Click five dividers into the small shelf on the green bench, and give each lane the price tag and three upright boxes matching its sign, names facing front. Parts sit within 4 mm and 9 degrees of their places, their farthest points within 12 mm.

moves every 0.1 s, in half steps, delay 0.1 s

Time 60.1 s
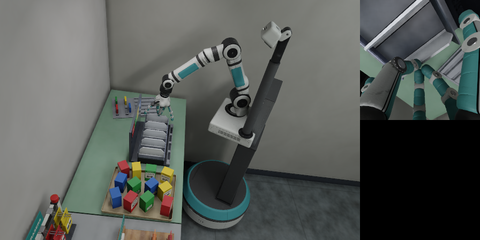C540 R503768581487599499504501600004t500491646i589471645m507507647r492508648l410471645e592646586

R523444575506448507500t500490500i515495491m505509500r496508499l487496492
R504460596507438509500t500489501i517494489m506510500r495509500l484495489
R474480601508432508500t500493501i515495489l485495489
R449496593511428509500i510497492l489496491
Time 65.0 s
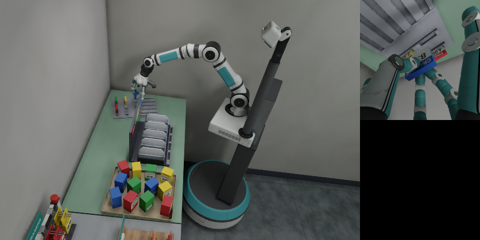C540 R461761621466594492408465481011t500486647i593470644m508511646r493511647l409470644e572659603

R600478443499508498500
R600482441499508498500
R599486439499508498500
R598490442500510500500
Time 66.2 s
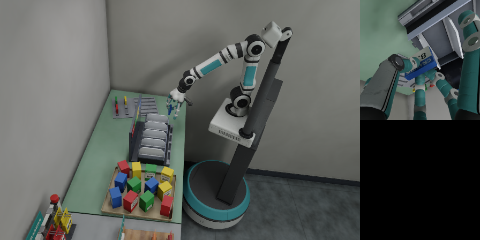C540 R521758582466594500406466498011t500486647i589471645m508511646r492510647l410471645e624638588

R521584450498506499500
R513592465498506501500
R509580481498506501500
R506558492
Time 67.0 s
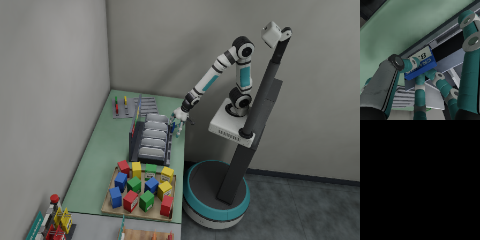C540 R528782570466594501406466504011t500486647i589471645m508511646r492510647l410471645e607640583

R501500502500498500500
R499502502500496500500
R496504501
R496506501
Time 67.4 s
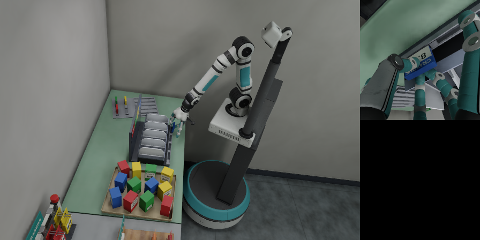C540 R528783570466594501406466502011t500486647i589471645m508511646r492510647l410471645e606641583

R496506501
R497506503
R499506502
R501506502
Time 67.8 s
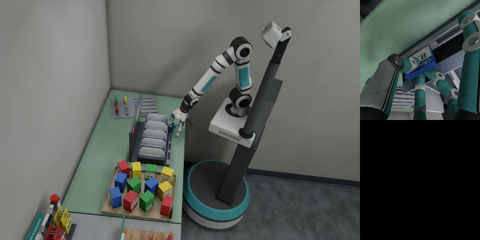C540 R527784570466594501406466502011t500486646i589471645m508511646r492510647l410471645e604641583

R500504500
hold
hold
hold
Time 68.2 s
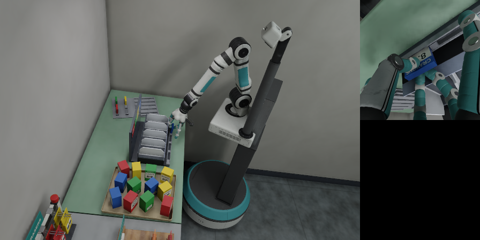C540 R526786570466594501406466502011t500486646i589471645m508511646r492510647l410471645e602642582

R502504501
R502508501t500506497m500497499r501496498
R501506502t500502499m500499500r500499499
Rt500499500m500501500r500501500
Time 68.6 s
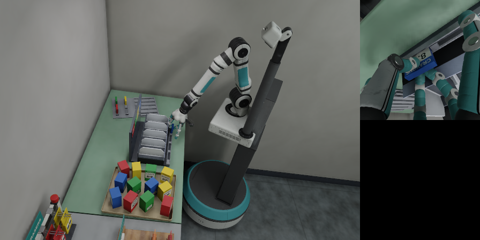C540 R526787570466594501406466502011t500486647i589471645m508511646r492510647l410471645e601642582

hold
Rt500499500m501501500r499501500
hold
Rt500497500i503499499m503503500r497503500l497499499
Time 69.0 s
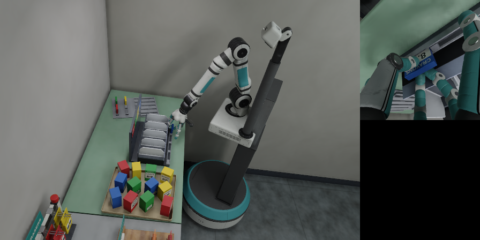C540 R526787570466594501406466502014t500484647i589471645m509512646r492512647l410471645e601642582

R502488501t500496499m503504500r497504500
R502474501r497504500
R502452501m502504500
R502436501500498500500t500499500i507498496m501502500r498503500l493498496
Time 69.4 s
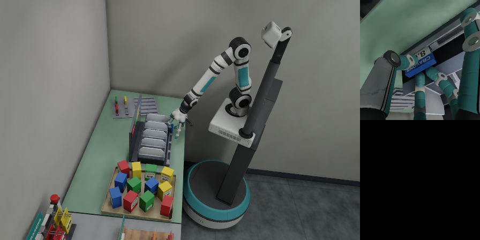C540 R526785570466594501406466502021t500480646i591470644m511515646r490514647l407470644e603641582

R495416505t500498500i513496492m501502500r498503500l489496493
R482402509502496499500i515495490l485495489
R463398517500496500500i514496490l487495490
R450404520500496500500i509497493l490497492
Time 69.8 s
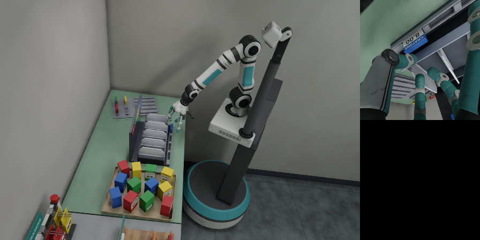C540 R524768571466594500406466501027t500478646i602467638m513517646r487517647l398467638e618638586

R437414526500496500500i506498495l494498495
R428422531500496500500
R418432535500496500500i502499498
R414442534500494500500
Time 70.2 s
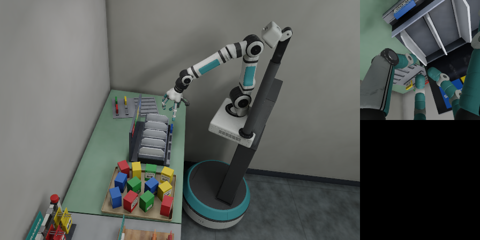C540 R512749576466594499406466498028t500478646i611464630m513518646r487518647l388464630e620638587

R410448535500494500500
R407454538501494502500
R405460541501496502500
R405464541501494502500
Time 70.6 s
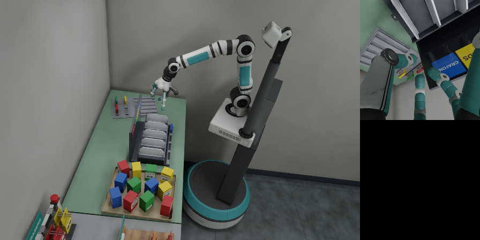C540 R492738583467594497406466494028t500478646i613463629m513518646r487518647l388464630e607640588

R404468541501494502500
R404474541501494502500
R402482542501494502500
R402492542501494502500
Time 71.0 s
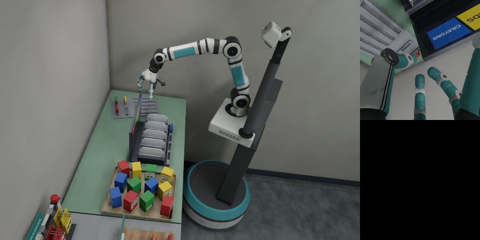C540 R471732592467594496406466489028t500478646i613463629m513518646r487518647l388464630e591646590

R404510543501496502500
R410528542501496502500
R419550537501494502500
R429568534
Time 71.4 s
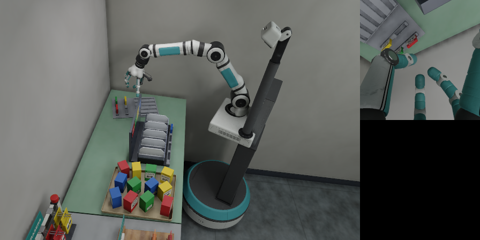C540 R450734600467594495407467486028t500478646i613463629m513518646r487518647l388464630e571659594

R442582529499496502500
R453590524499496502500
R462598519501496502500
R471602516501496502500
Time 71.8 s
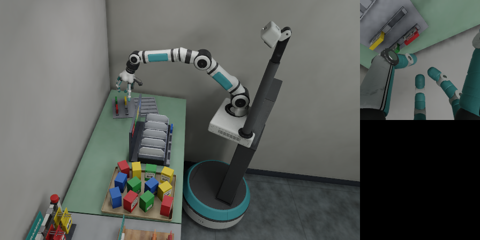C540 R436751606467594493407467483028t500478646i613463629m513518646r487518647l388464630e557674598

R480602512501496502500
R488596508
R495576504
R499554502
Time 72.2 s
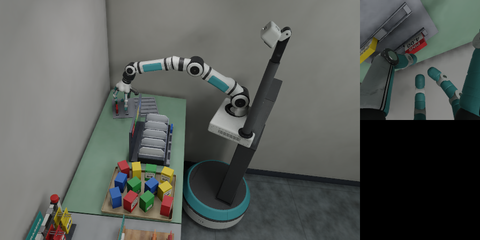C540 R431773609467594493408466480028t500478646i613463629m513518646r487518647l388464630e550687600

R502526501
R502506501
hold
hold
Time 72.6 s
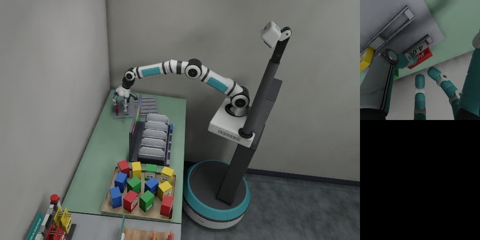C540 R430781609467594493408466480028t500478646i613463629m513518646r487518647l388464630e548691600

R494512500500498500500
R488526501
R490536501
R496530501501498502500t500501501m500499501r501498500
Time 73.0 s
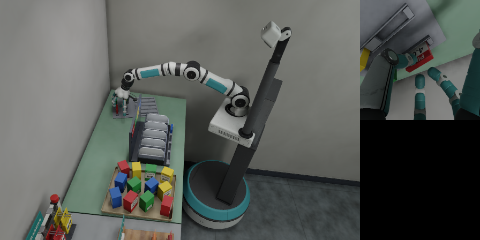C540 R428785609467594493408466479028t500478646i613463629m513518646r487518647l388464630e546695600

R500518500t500504501m498497501r503496500
R502506501t500505500r503496500
Rt500506500m496495500r503496500
Rt500506500m496495500r503495500
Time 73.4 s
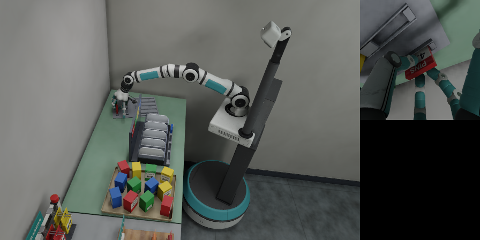C540 R428789609467594492409466478021t500482647i613463629m511515647r489515647l388464630e545698600

Rt500505500m496495500r503495500
Rm496495499r504495499
Rt500503498m498497498r502498498
Rt500507496i496502504m497495496r503496496l502500502
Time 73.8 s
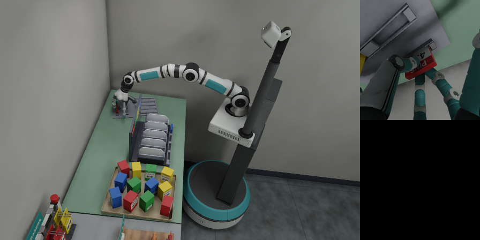C540 R428788609467594493409466478013t500485648i613463629m508512648r491512648l388464630e545698600

Rt500509495i494502505m497495496r503495496l506502505
Ri494502505l507502506
R502494499i494502505m497495497l506502505
R502476499i494502505l506502505
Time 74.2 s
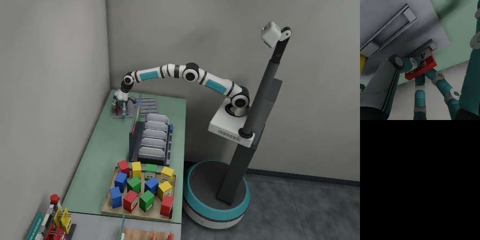C540 R428789609467594493409466478012t500486647i607465634m508511647r492511646l393465635e545698600

R504454499i494502505l506502505
R509428493i494502504l506502504
R515412486i494502504l503501502
R520398476i494502504l502501501
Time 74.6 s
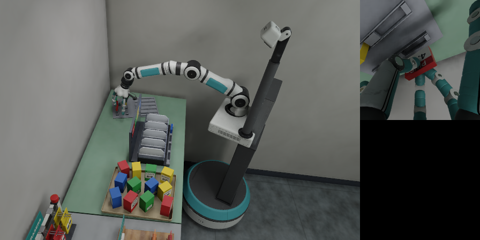C540 R428778608466594493409466478011t500486647i600468640m508511646r492511646l400467640e547693600

R526394468i494502504l503501502
R534396459
R539400454498502501500i498501501m498495498r502495498l504501502
R546404448
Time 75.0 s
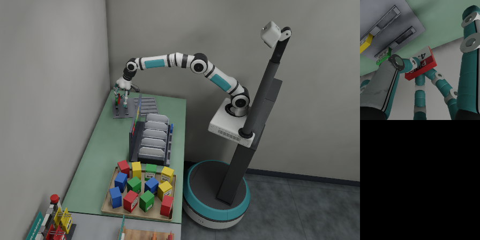C540 R434757601466594493409465479011t500486647i594470644m508511646r492511646l403468642e554679596

R550410442499504498500
R553418437499504498500i499500500l503501501
R556424434499504498500
R564432430500506500500i498501501l504501502
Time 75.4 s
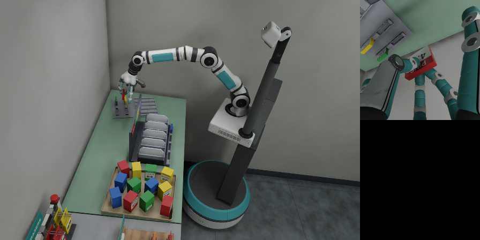C540 R444738588466594493408465481011t500486647i593470644m508511647r492511646l407470643e565664591

R569440427500506500500i497501501l503501502
R574450423499504498500
R576460423499504498500
R578472422500506500500
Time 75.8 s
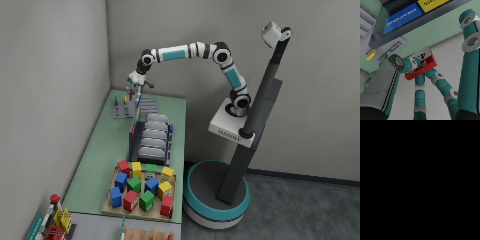C540 R459727572466594494407466485011t500486647i590471645m508511647r492511646l410471645e579653585

R581480419500506500500
R583492419499506498500
R584502421499506498500
R583514425499506498500
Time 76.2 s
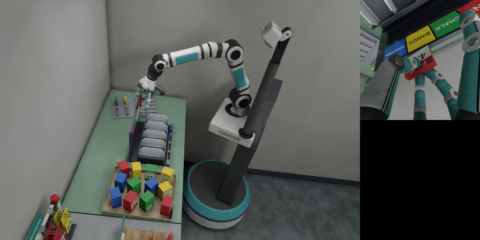C540 R475724555466594496407466489011t500486647i590471645m508511647r492511646l411471645e593645581

R585520426500506500500
R583530427500506500500
R582536429498506501500
R581546434499506498500
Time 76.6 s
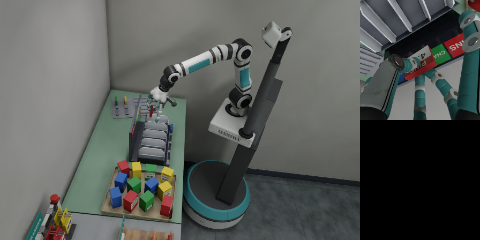C540 R493730539465594498406465494011t500486647i590471645m508511647r492511646l411471645e604642578

R580552436499506498500
R577560439t500509495i499500500m499495497r501495498l500500499
R574566444498504501500
R569574450498506501500
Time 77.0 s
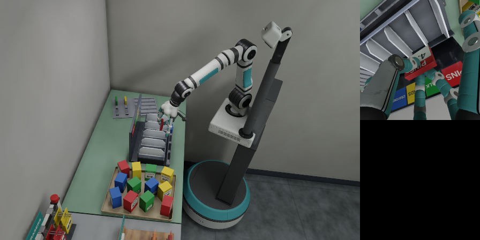C540 R509742525466594499406466497011t500486647i589471645m508511647r492511647l411471645e609641576

R562582456499506498500
R554592464499504498500
R546598471500504500500
R534602480498504501500
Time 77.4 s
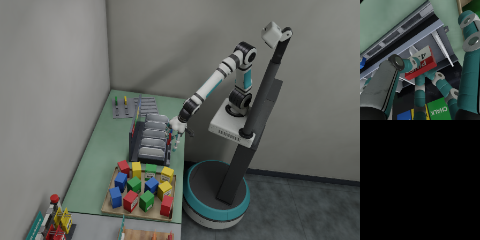C540 R521760516466594501406466501011t500486647i588471645m508511646r492511647l411471645e607642570

R523598487498504501500
R515582494
R508558498500502500500
R504528501
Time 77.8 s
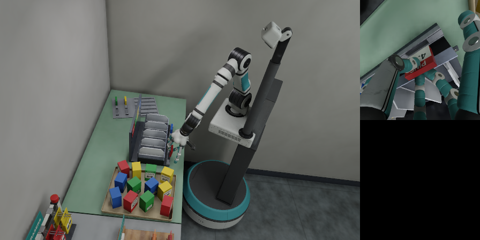C540 R525780513465594502406465504011t500486647i588471645m508511646r492511647l411471645e600647561

R502508501
hold
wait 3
R501498502
R499498502
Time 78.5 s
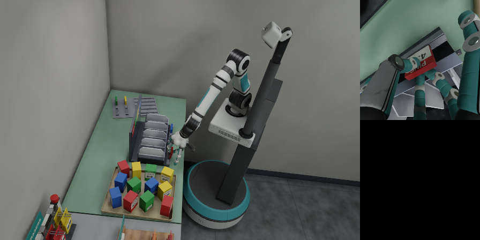C540 R526782513465594502406465504011t500486647i588471645m508511646r492511647l411471645e598648559

hold
Rm499496499l500500501
hold
hold
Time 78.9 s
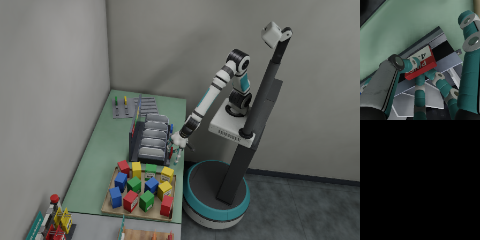C540 R525782513465594502406465504012t500486647i588471645m508511647r492511647l410471645e598648559

R501500502502500501500
R499502502503500503500
R497504503502500501500
R497506503
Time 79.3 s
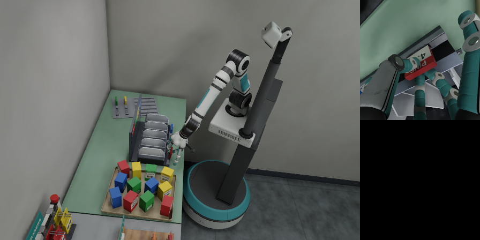C540 R525783513464593503407464503012t500486647i588471645m508511647r492511647l411471645e597649559

R496508501
R498506501
R498506501
R499506502
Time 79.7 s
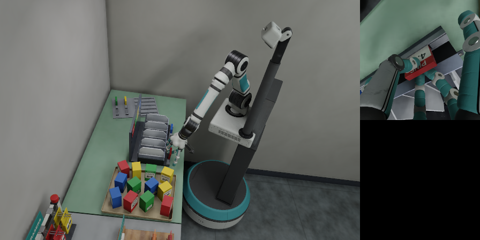C540 R524785513465593503407465503012t500486647i588471645m508511647r492511647l411471645e596650558

hold
R501500502
hold
hold
R502504501
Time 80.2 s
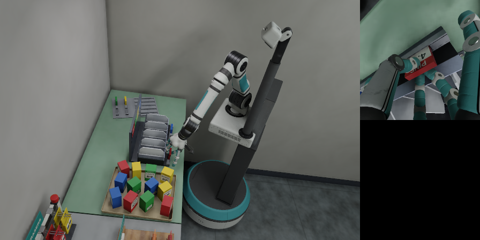C540 R524785513465593503407465503012t500486647i588471645m508511647r492511647l411471645e595650557

R502508501t500507496r501496498
R501506502t500502499m500499500r500499500
R498500501t500499500m500501500r500501500
Rm501501500r499501500
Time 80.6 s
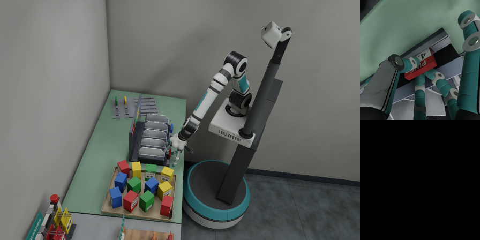C540 R524787513465593503407465503013t500485647i588471645m508511647r491511647l411471645e595651557

R501498502
Rt500499500m501501500r499501500
R502496501t500497500i503499499m502503500r498503500l497499498
R502486501t500495499i510497495m503504500r496505500l490497495
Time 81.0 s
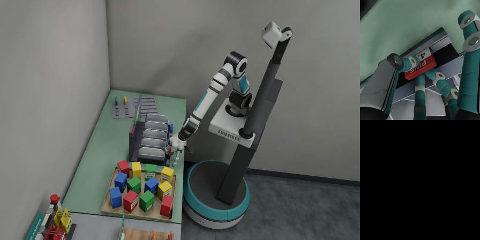C540 R523787513465593503407465503015t500484647i589471645m509513647r491512647l411471645e594651557

R502472501i513496493r496505500l485495490
R505450503t500498500i513496492m502503500r497504500l484495489
R506430507t500499500i512496492r499501500l490497492
R498410515t500498500i510497492m501502500r500501500l492498493
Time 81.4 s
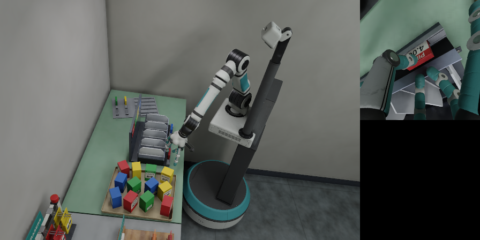C540 R524779513465593503407464503025t500480647i602467638m512516647r487517646l397466638e597648559

R488402530i508497493l495499496
R474416557t500499500i506498495m501501500l495499496
R467438582
R466464601l496498497
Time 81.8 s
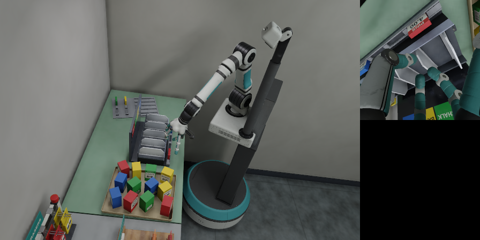C540 R520761522465593503407464503028t500478647i612463629m513518647r487518646l392465633e606642570

R468482609l496498496
R469494611
R467498611
R465500612501498502500
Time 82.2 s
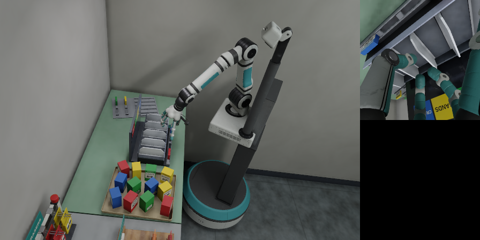C540 R513758545465594503406465503028t500478647i613463629m513518647r487518646l389464631e610640579

R462500610500494500500
R458502609500486500500
R453504607499480498500
R448506604499478498500
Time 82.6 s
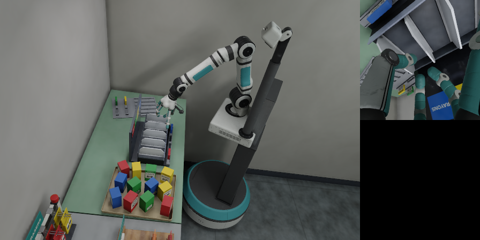C540 R504759568465594499406465497028t500478647i613463629m513518647r487518646l388463630e608640584

R443506601500478500500
R438508598500478500500
R436512597500482500500l499500499
R432516592501488502500
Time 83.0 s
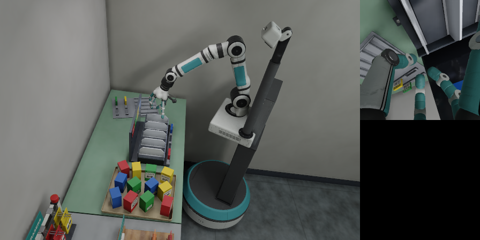C540 R491760589467594493407466483028t500478647i613463629m513518647r487518646l388463630e598643589

R431516588502494501500
R428518584
R425522581l498499498
R423526580
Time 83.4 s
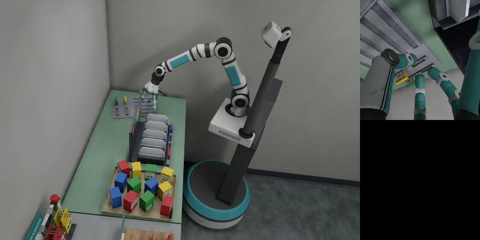C540 R476765607467594492408467479028t500478647i613463629m513518647r487518646l389464631e583650596

R421526576
R418528573l499500499
R418532571
R419536566
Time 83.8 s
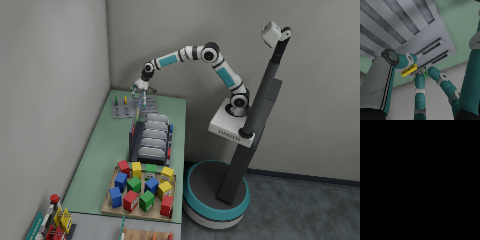C540 R458771623468594492408467479028t500478647i613463629m513518647r487518646l388463630e568663604

R425536560
R440534544l498499498
R461526530
R481514516
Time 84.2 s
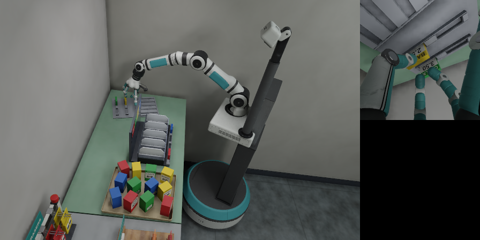C540 R443779634468594492408467479028t500478647i613463629m513518647r487518647l388464630e555681611

Rl499500499
hold
hold
hold
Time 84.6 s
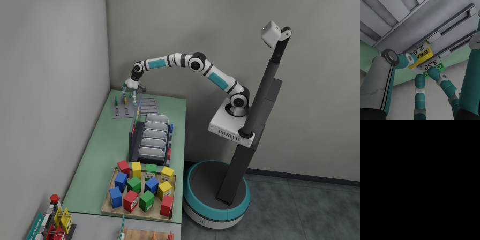C540 R441781636467594492408466479028t500478647i613463629m513518647r487518647l388464630e553685612

hold
hold
R504496499
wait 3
R492512502
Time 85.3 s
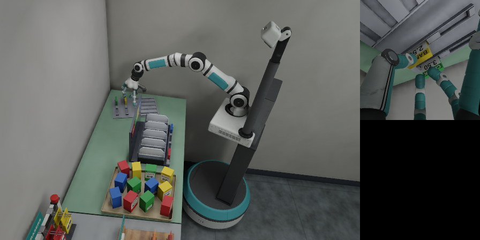C540 R442780635467594493408466479028t500478647i613463629m513518647r487518647l389464631e554685612

R484526502498502501500
R488536501
R496532501t500502500m499498500r501499500
R502520499501500502500t500505500m497496500r503496500
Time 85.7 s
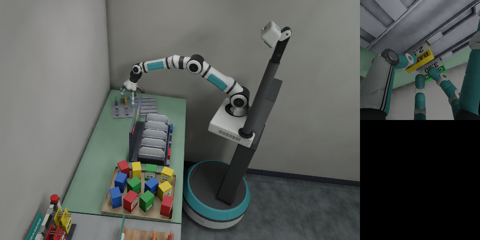C540 R439785636467594492408466480028t500478647i613463629m513518647r487518647l389464631e551690612

R504508499m497496500
Rt500505500m496495500r503496500
Rt500505500m496495500r503496500
Rt500505500m496495500r503496500
